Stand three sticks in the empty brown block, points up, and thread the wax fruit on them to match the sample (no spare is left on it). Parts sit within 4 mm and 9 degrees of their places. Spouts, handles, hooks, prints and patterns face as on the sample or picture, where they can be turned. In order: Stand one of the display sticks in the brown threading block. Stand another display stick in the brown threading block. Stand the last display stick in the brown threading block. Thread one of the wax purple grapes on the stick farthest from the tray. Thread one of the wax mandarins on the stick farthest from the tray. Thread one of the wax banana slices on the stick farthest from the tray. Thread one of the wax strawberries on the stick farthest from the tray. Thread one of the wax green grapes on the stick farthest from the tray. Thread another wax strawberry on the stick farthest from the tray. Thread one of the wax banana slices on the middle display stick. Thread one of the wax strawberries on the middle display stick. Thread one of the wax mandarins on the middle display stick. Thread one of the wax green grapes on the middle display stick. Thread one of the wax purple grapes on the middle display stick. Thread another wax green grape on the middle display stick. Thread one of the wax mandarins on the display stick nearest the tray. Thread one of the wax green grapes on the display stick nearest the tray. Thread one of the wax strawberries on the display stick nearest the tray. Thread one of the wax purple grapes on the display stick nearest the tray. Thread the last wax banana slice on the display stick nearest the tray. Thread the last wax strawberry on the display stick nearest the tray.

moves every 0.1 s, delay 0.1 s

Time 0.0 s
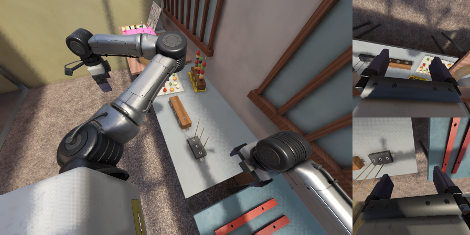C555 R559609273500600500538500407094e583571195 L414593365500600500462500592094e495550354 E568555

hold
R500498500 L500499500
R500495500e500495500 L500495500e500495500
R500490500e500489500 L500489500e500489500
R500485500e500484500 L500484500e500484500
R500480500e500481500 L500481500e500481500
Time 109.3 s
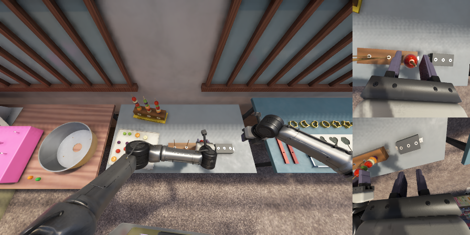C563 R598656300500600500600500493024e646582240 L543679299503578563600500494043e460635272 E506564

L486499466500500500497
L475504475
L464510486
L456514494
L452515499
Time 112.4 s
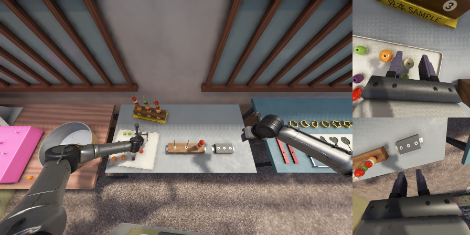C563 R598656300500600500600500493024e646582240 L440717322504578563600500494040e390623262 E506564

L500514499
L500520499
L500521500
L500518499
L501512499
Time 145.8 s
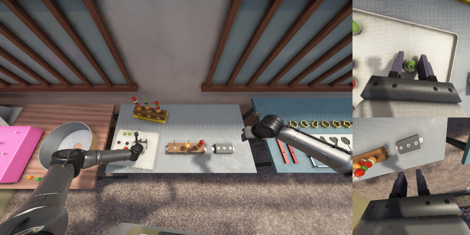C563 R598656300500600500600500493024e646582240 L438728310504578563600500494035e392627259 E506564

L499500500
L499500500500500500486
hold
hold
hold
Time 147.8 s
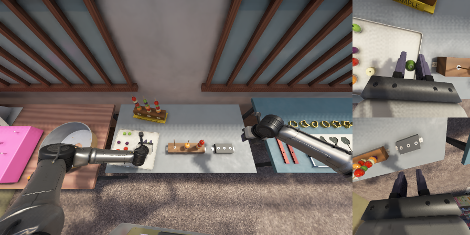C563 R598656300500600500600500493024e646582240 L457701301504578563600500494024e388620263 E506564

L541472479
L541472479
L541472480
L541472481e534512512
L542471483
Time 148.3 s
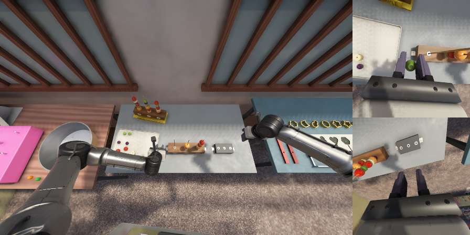C563 R598656300500600500600500493024e646582240 L479685290504578563600500494024e400626268 E506564

L543470486
L544470491
L544469497
L543470504
L541471510
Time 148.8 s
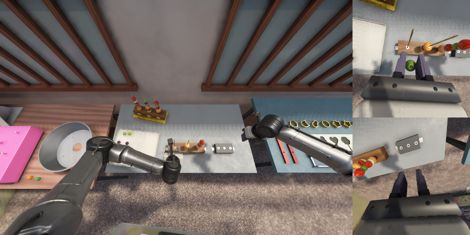C563 R598656300500600500600500493024e646582240 L503669285504578563600500494024e422630275 E506564

L536475512
L528481510
L517490507
L509498504
L504502502
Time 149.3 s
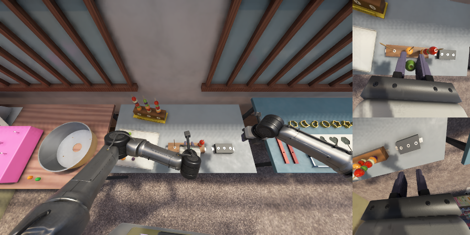C563 R598656300500600500600500493024e646582240 L520657290504578563600500494024e439628281 E506564

L501503500
hold
hold
hold
L501500509
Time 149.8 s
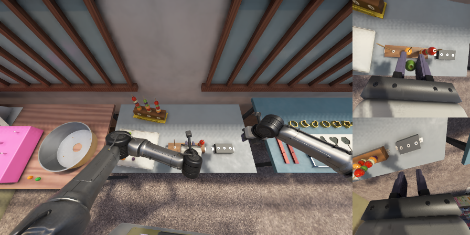C563 R598656300500600500600500493024e646582240 L521658291504578563600500494024e440628281 E506564

L501500518
L501500524
L501501524
L502503516
L501504508
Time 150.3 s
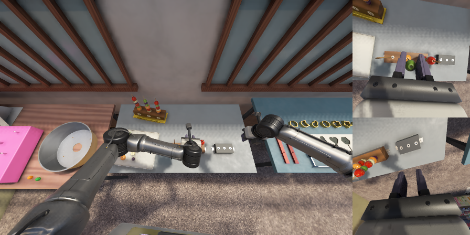C563 R598656300500600500600500493024e646582240 L521659301504578563600500494024e439626283 E506564

L500507502
L500511500
L500520500
L500529500
L500539499
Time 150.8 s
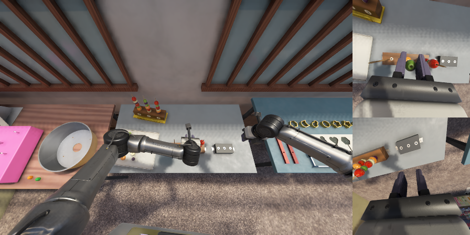C563 R598656300500600500600500493024e646582240 L521666302504578563600500494024e439627282 E506564

L501545500
L501547499
L500543499
L499532500
L500520500
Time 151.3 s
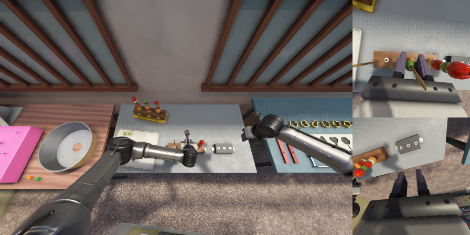C563 R598656300500600500600500493024e646582240 L522689302504578563600500494024e440634275 E506564

L500509500
hold
L500500500
hold
hold
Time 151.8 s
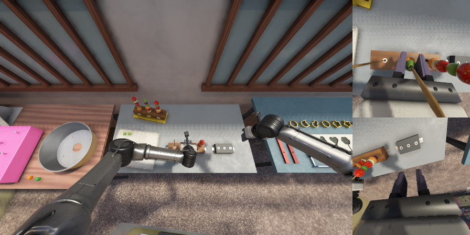C563 R598656300500600500600500493024e646582240 L522693302504578563600500494024e441635274 E506564

L500500500500500500511
hold
hold
hold
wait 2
L500500499
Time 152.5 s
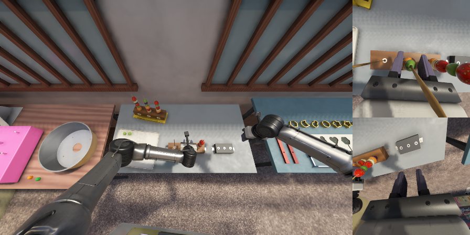C563 R598656300500600500600500493024e646582240 L522693302504578563600500494035e441635274 E506564

L499499491
L498497481
L495497469
L490497464
L478501470500499500500
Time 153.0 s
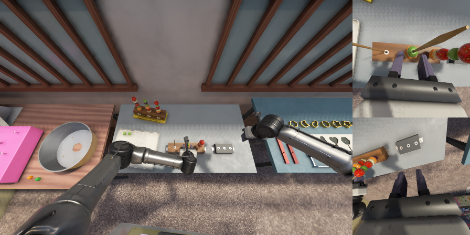C563 R598656300500600500600500493024e646582240 L520692292504578563600500494035e440637271 E506564

L466506482
L455509492500499501500
L449511497
L448512500500499500500
L448513500e456488494
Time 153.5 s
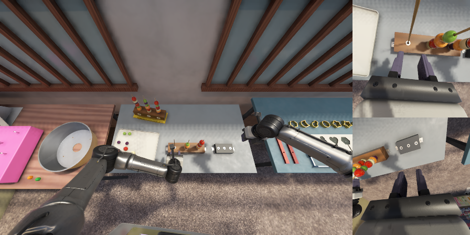C563 R598656300500600500600500493024e646582240 L499696284503578563600500495035e422638266 E506564

L448512500500499500500e457486493
L448511500500498500500e458486491
L447512499e459485489
L447512499500499500500
L448512499500499500500
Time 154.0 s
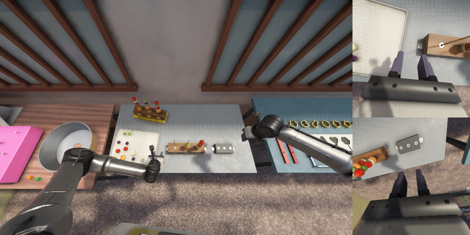C563 R598656300500600500600500493024e646582240 L470702283501578563600500498035e399631261 E506564

L448512499
L448512499500499500500
L448512498
L448512498500499500500e474481487
L449512498
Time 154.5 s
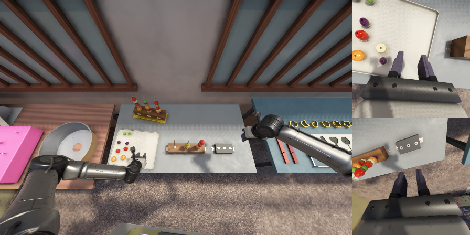C563 R598656300500600500600500493024e646582240 L442709281501578563600500499035e381621252 E506564

L458512499500499500500
L467512498
L481511499500499500500
L491510500
L498507500
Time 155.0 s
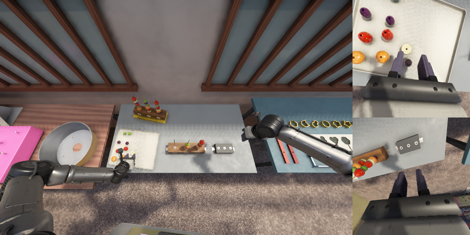C563 R598656300500600500600500493024e646582240 L424715280500578563600500501035e373615246 E506564

L499504501
L500502501
hold
hold
hold
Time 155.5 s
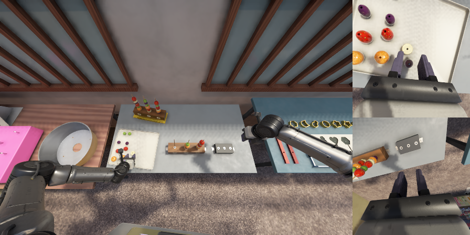C563 R598656300500600500600500493024e646582240 L424717280500578563600500501035e374617246 E506564

L500506500
L501513499
L502519499
L501522499
L500518500
L500512500
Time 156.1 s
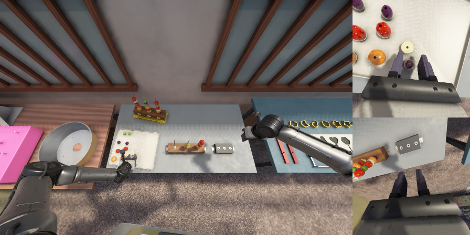C563 R598656300500600500600500493024e646582240 L424724280500578563600500501035e377622246 E506564

L500506500
hold
hold
L500500500500500500485
hold
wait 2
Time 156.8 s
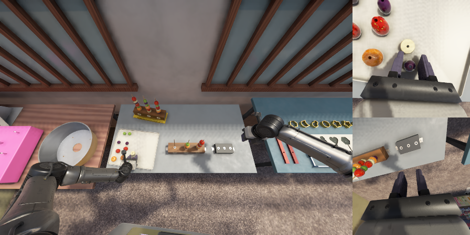C563 R598656300500600500600500493024e646582240 L424728280500578563600500501035e379624246 E506564

hold
hold
hold
hold
L500491500500500500495
L500480500e491487504
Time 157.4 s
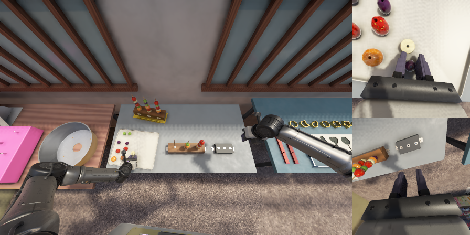C563 R598656300500600500600500493024e646582240 L424727280500578563600500501025e379624246 E506564

L504469501
L511462502
L525463502
L537468503500501500500
L544471504
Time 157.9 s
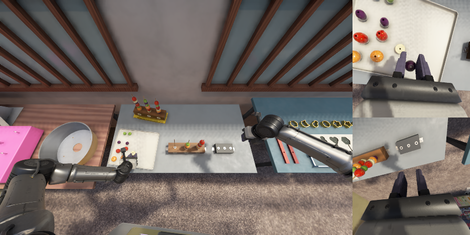C563 R598656300500600500600500493024e646582240 L431710281500578563600500501025e374616248 E506564

L546473504500501500500
L545474504500501500500e520509519
L546474504
L546473504500501500500
L545474503
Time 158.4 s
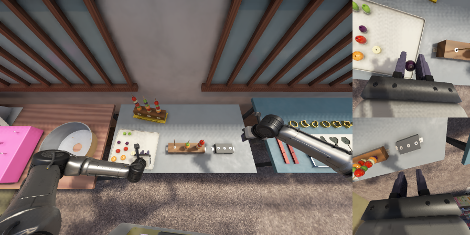C563 R598656300500600500600500493024e646582240 L456695283500578563600500499025e383620257 E506564

L545474504501501500500
L545473504
L545473504500501500500
L545474504e538506521
L545473504500501500500
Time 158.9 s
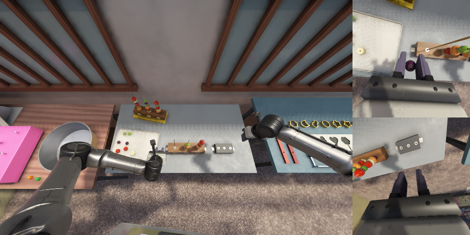C563 R598656300500600500600500493024e646582240 L480680286501578563600500498025e399626266 E506564

L546473504500502500500
L545474503
L545474503
L545474504500501500500
L543474504
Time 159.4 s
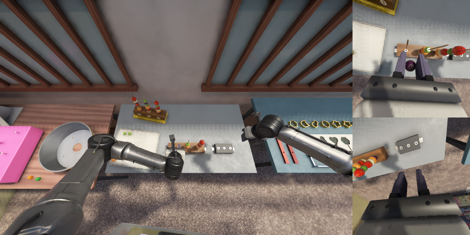C563 R598656300500600500600500493024e646582240 L505666289502578563600500496025e422629277 E506564

L536478503
L528484502500501499500
L517493501
L509499501
L503502501
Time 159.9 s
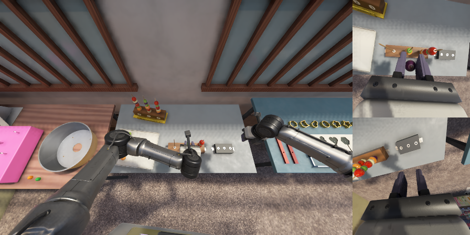C563 R598656300500600500600500493024e646582240 L520658290504578563600500494025e439628281 E506564

L501503500
hold
hold
hold
L500500508
L501500516
